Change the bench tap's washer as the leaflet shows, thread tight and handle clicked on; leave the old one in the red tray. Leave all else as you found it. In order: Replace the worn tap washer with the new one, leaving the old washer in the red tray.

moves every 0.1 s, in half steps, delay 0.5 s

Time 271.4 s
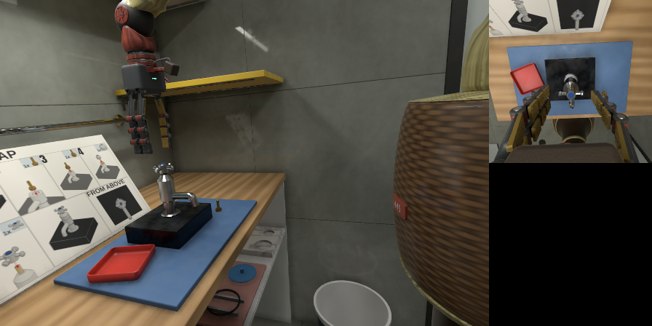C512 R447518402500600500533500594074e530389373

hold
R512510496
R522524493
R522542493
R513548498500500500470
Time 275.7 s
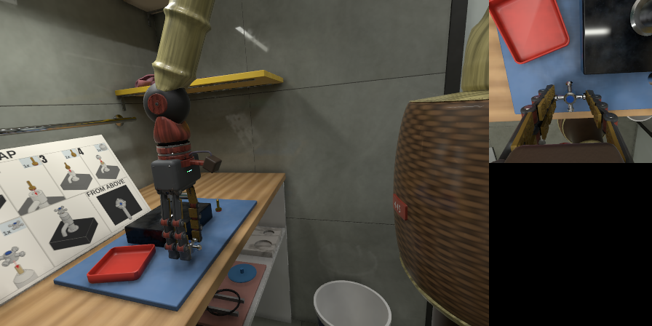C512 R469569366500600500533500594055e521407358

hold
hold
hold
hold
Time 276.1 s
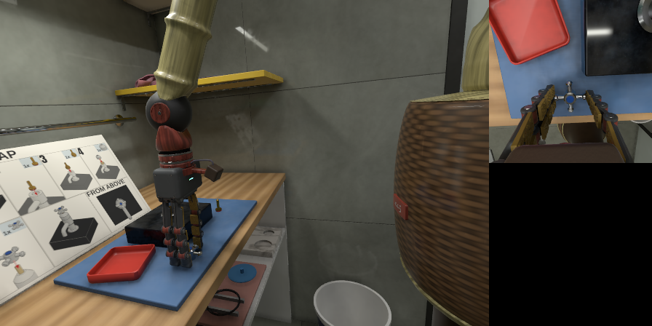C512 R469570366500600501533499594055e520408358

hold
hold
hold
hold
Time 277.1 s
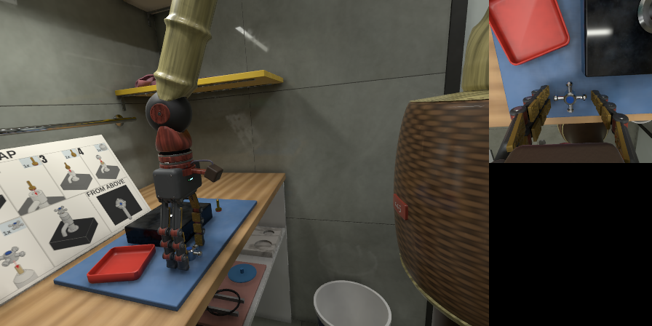C512 R469570366500600501533499594074e520408358

R499378508499500498500
R493378518
R487382532
R474400555
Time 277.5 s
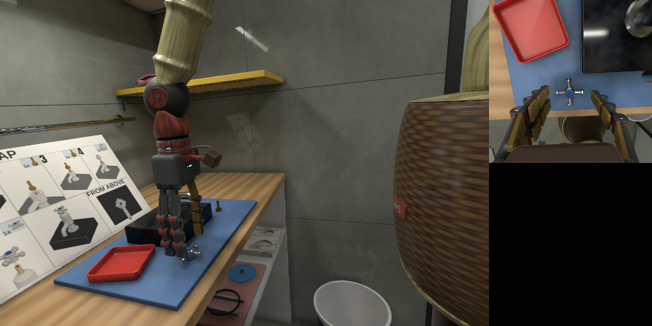C512 R469555366499600501533499594072e526397357

R463418573
R451450592
R446476601
R449498601
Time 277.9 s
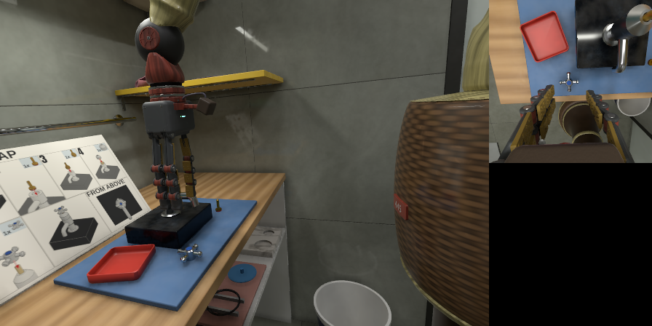C512 R468534368499600501533500594057e537382357

R454506592
R471516564501498502500
R487522535
R496514511
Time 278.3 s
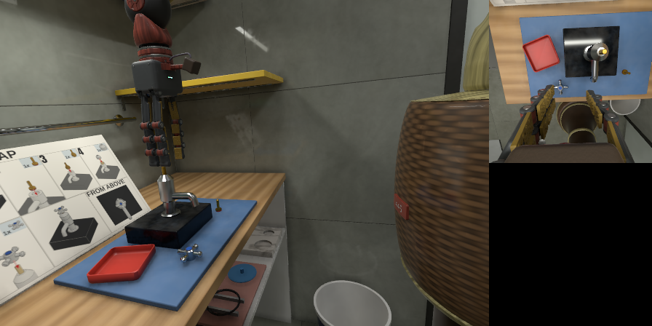C512 R460521384500600500533500594057e536383365

R501504502
hold
hold
R500516500
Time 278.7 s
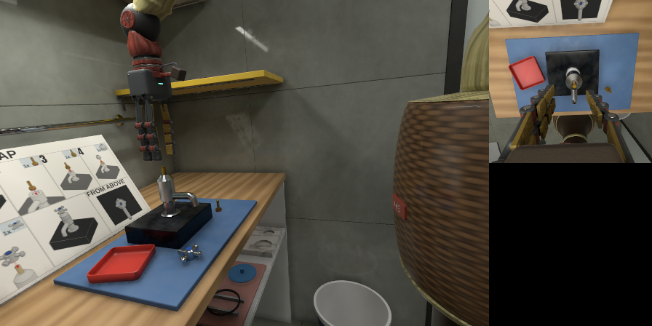C512 R451524400500600499533500595057e531390372

R500536500
R503554500
R501556502500500500475
R503546500
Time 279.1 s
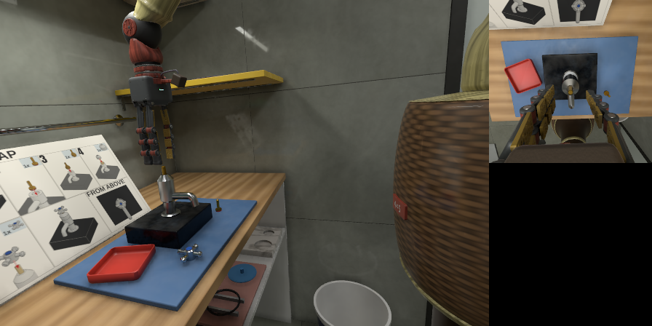C512 R451525401500600500533500595057e530391373

R503532500
R503514500
hold
hold
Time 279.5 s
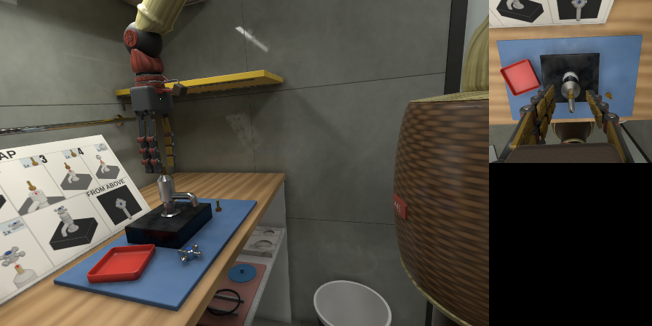C512 R450533401500600500533500595057e527397374

hold
hold
hold
hold
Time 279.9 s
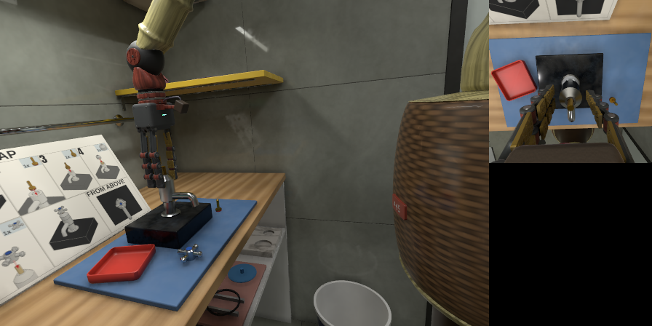C512 R450540401500600500533500595053e525399374

R502496499500500500493
hold
R503496500500500500504
hold
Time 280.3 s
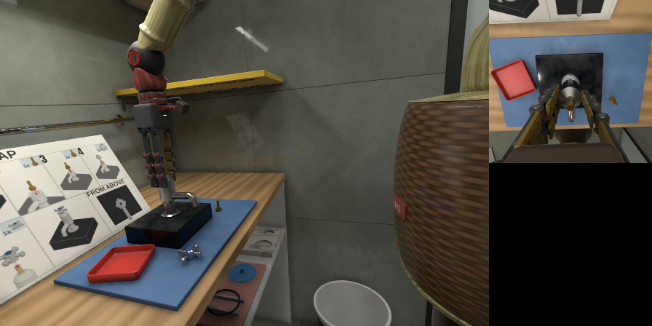C512 R450540401500600500533500595038e525400374

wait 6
R503476498
R503456498
R503428500
R504416505
R498422534
R496442568
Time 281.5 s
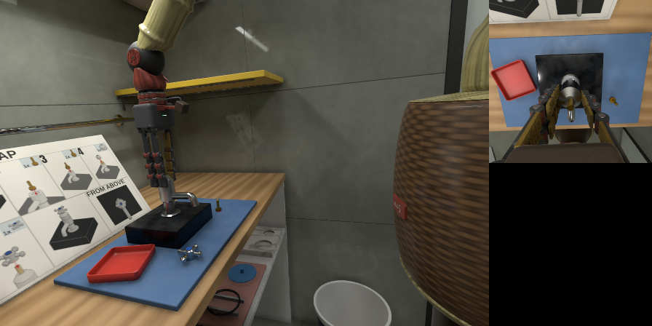C512 R451539401500600500533500595038e526399374

R494470598
R492490609
R493508610
R494518605
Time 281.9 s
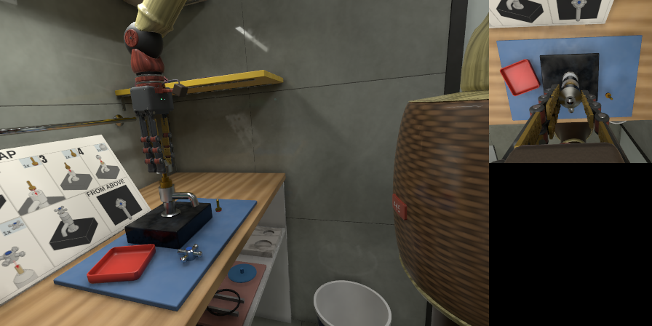C512 R450524403500600501533500595038e531391374

R495542589
R496568571
R498590547
R497600530
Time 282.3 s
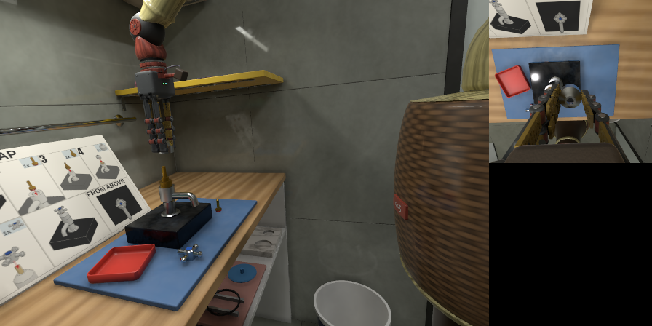C512 R448521424501600499533501595038e530396384

R499606516
R502606506
R502600499
R502590496
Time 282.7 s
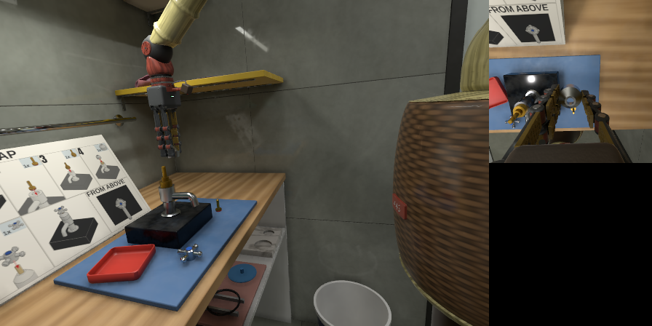C512 R447532438501600499533501595038e526410394

R501570494
R501550494
R502530496
R503518498501500502519
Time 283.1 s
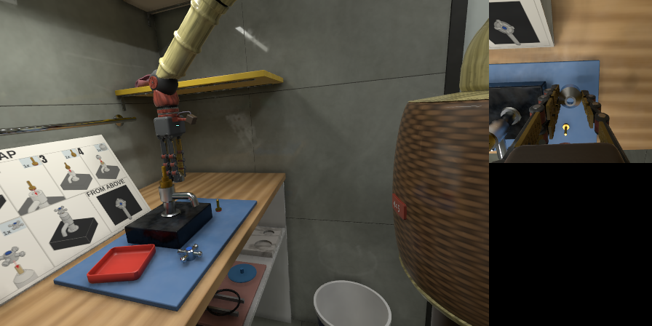C512 R447556442501600499533500595038e521426398

R502508499
R500500497
hold
hold
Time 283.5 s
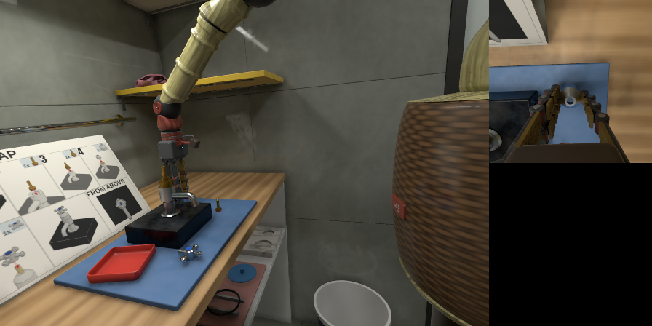C512 R447568442501600500533500595038e520435399

hold
hold
hold
hold
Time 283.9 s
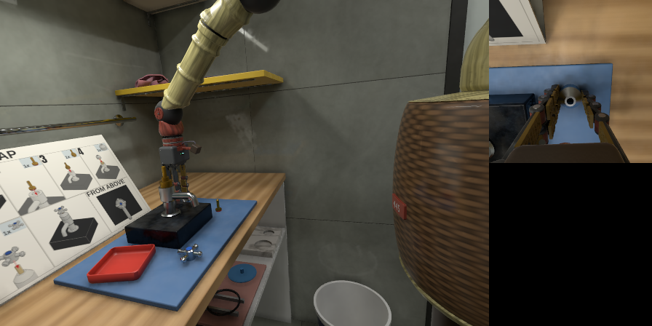C512 R447570442500600500533500595042e519436399

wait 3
R502494496
hold
R502496496
hold
R502496496
R502492496
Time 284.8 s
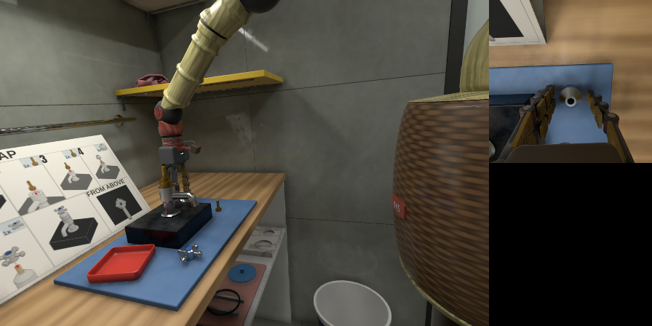C512 R447570442500600500533500595057e519436399

R503474498
R503450498500502500490
R502428499500512500500
R502420496500522500500
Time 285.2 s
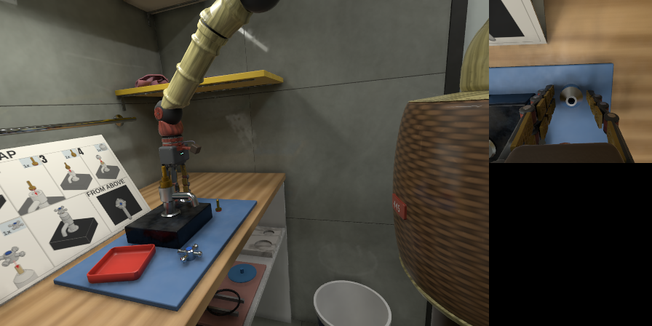C512 R447570442500600500533500595057e519436399

R502416496500530500500
R504416495500536500500
R502416493499540498500
R503416490499540498500
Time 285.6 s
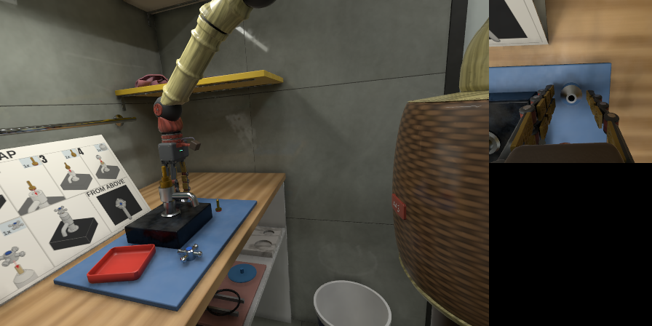C512 R447562442500600500536500593057e521429398

R504416485499540498500
R503418478500540500500
R505422466500540500500
R506428458500538500500
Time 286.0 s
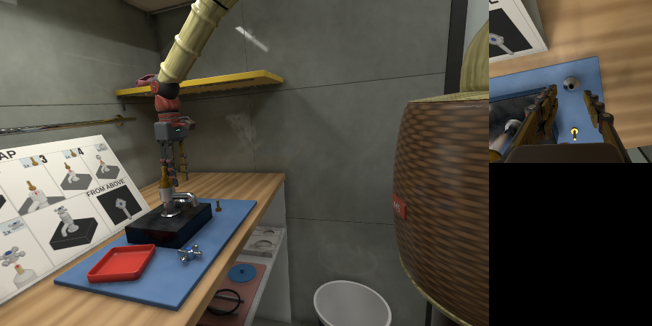C512 R447545441500600500557500582047e524417396

R508440444499538498500
R508454434499540498500
R509474423499540498500
R509486418498540501500
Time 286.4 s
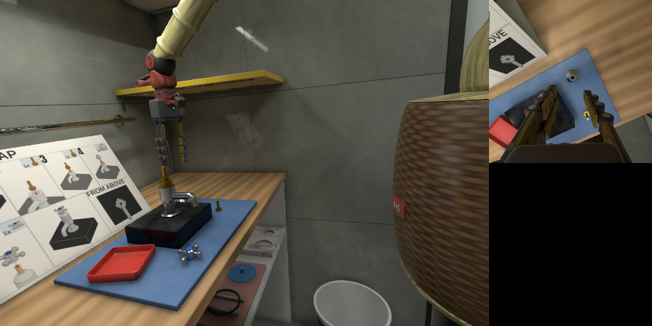C512 R447529437500600501578500563047e527406392

R509494418498540501500
R510496420498540501500
R510500420499538498500
R509506426499538498500
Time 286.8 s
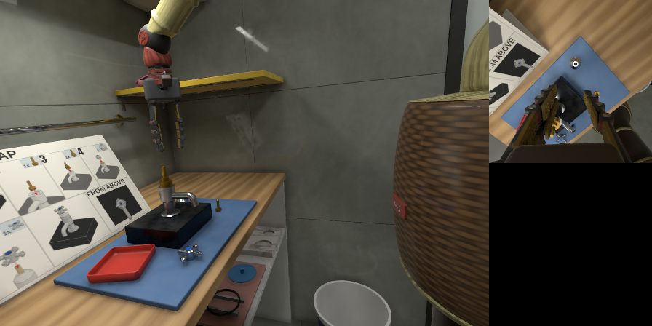C512 R448520425500600501592500538047e530396384

R508518444499532498500
R505522466498524501500
R503516488498512501500
hold
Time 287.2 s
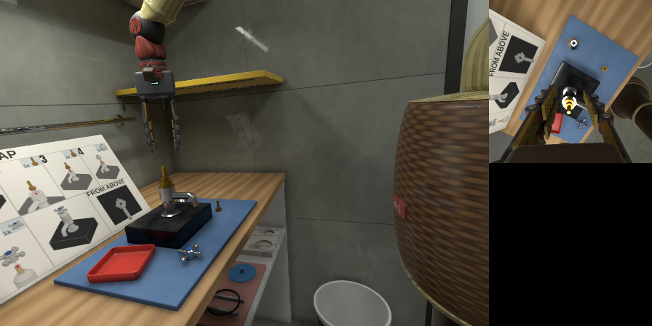C512 R450520409500600501599500511047e532390376

R504498502
hold
hold
hold
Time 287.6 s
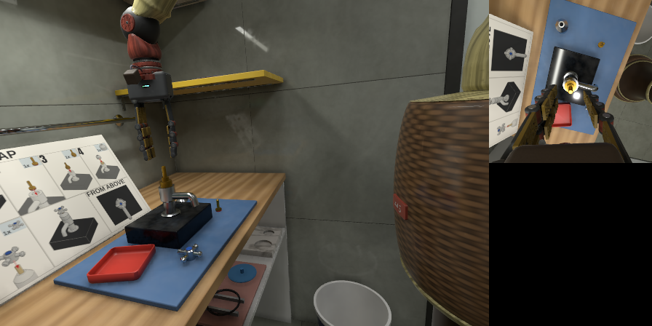C512 R450524400500600501600500493047e531391372

hold
R502496503
hold
hold
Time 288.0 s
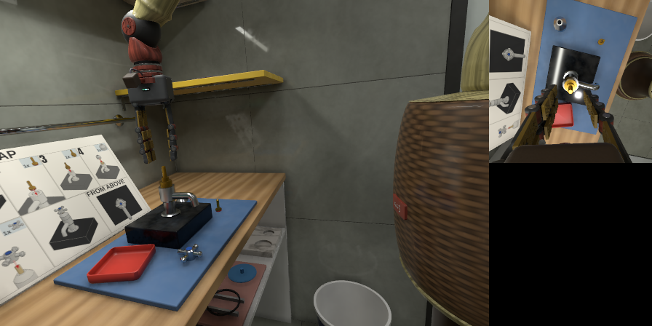C512 R451524400500600500600500493047e531391372

hold
R502516499
R502538499
R504558499
R501560502500500500469
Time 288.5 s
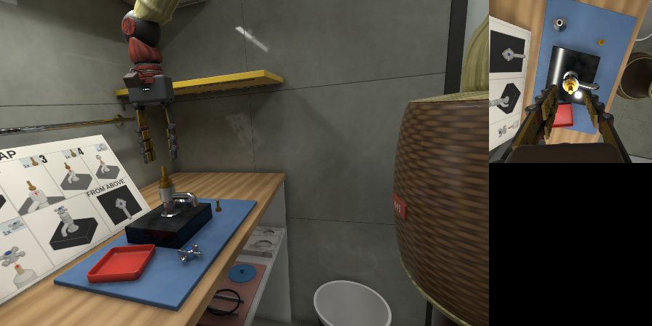C512 R450524401500600500600500494047e531391373

R503550500
R503534500
R503514500
hold
